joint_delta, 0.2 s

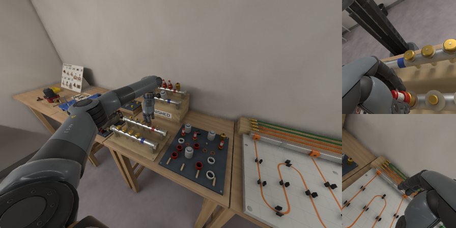R joints 74 138 -42 133 121 -69 27, 401 -365 404, -1 0 -100, 100 0 -1, 96, tips 17 -13 122, 29 106 123, 6 107 125, -18 107 121. L joints 71 59 -62 61 106 -111 -134, 601 375 131, 17 8 -98, 88 43 19, 16, tips 17 -29 124, 25 -63 125, 6 -61 125, -14 -42 57. Torso joints 664. Base. Head 22 36. Camera 131 33 575, 75 30 -58, 37 -93 0

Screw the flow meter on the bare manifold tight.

R499499501500499500501500 L500501498502495503514485t500496499i500502500m500501499r500501501 B500500500
